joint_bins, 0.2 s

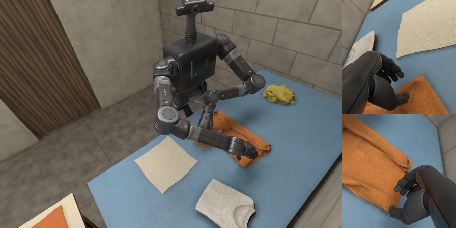R joints 83 37 -103 76 124 -47 -63, 513 -124 869, 0 3 -100, 10 99 3, 29, tips 15 25 124, 21 69 125, 4 69 125, -13 69 122, -28 71 109. L joints 61 4 -92 112 31 -71 50, 274 -177 875, 2 -4 -100, -50 86 -4, 29, tips 15 -25 124, 21 -69 126, 4 -69 125, -13 -70 122, -28 -72 109. Torso joints 323. Base. Camera 760 -682 1712, -61 39 -69, 61 79 -9

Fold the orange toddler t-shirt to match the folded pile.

124 126 129 124 128 127 124 78 128 128 128 128 128 128 128 128 128 128 128 128 128 128 128 125 128 126 125 125 131 127 76 128 128 128 128 128 128 128 128 128 128 128 128 128 128 128 128 128 128 128
